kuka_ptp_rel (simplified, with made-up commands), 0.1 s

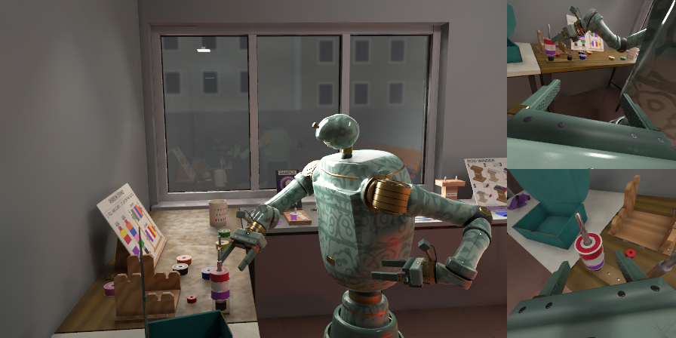R joints 64 9 -68 103 38 -86 -104, 564 89 953, 74 41 -54, 48 -88 -1, 82. L joints -66 5 51 137 164 -93 103, 148 285 943, 62 -77 -15, -78 -63 -4, 110. Torso joints 274. Base. Camera 875 1219 1419, -32 -94 -14, -94 33 -2

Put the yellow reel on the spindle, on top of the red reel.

R: PTP_REL {A1 -2.57, A2 1.19, A3 0.49, A4 3.66, A5 -0.70, A6 -5.32, A7 4.07}
